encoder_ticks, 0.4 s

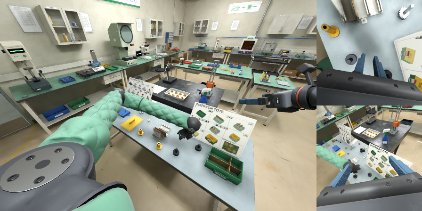R joints 50 29 -26 132 -121 90 17, 673 -61 526, 56 63 -54, 76 -65 4, 110. L joints 74 46 -97 119 -122 92 137, 653 199 107, 16 27 -95, 87 -50 0, 24. Torso joints 781. Base. Camera 137 51 758, 67 47 -57, 57 -82 0
2621,2378,1758,3555,672,3067,2239,110,2891,2572,940,3403,656,3097,3606,24,781,0,0,2048

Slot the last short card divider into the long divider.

2621,2378,1757,3555,672,3067,2238,110,2879,2660,963,3384,696,3102,3700,24,782,0,0,2048
